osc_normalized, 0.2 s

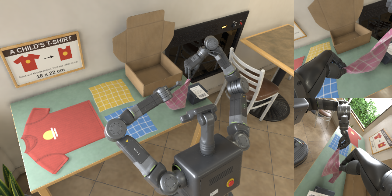R 528 -217 275, -1 -1 -100, 11 99 -1, 0, tips 15 41 126, 16 54 126, 6 45 63, -10 43 56, -22 41 51. L 531 -51 163, -1 -40 -92, -100 1 1, 0, tips 13 -42 124, 21 -51 126, 5 -49 126, -12 -47 122, -27 -49 109. Base. Camera -236 574 1157, 59 -38 -71, -51 -86 4

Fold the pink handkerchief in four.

[0.000, -0.001, 0.007, 0.000, 0.000, 0.000, 1.00, 0.000, 0.000, 0.000, 0.000, 0.000, 0.000, 0.000, 0.000, 0.000, 0.000, 0.000, 0.000, 0.000, 0.000, 0.000, -0.001, 0.066, 0.118, 0.111, 0.001, 0.000, 1.00, 0.000, 0.000, 0.000, 0.000, 0.000, 0.000, 0.000, 0.000, 0.000, 0.000, 0.000, 0.000, 0.000, 0.000, 0.000, 0.000, 0.000, 0.000]
